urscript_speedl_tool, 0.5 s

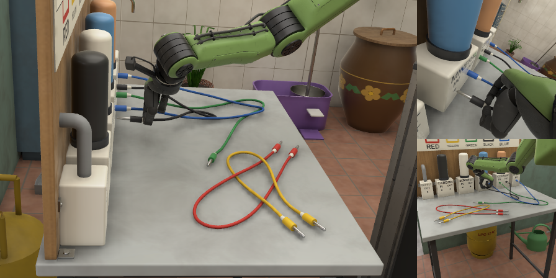R -94 499 1155, -17 99 -3, -10 1 99, 0, tips 17 37 106, 19 53 108, 7 45 62, -10 43 55. Base. Camera 1317, 4 41 91, 100 -9 0

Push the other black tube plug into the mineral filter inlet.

speedl(in_tool([0.021, -0.001, 0.006, 0.03, 0.00, 0.01]), a=5)
rq_move(254)
set_thumb([0.000, 0.000, 0.000])
set_index([0.000, 0.000, 0.000])
set_middle([0.000, 0.000, 0.000])
set_ring([0.000, 0.000, 0.000])
set_base([0.000, 0.000, 0.000])
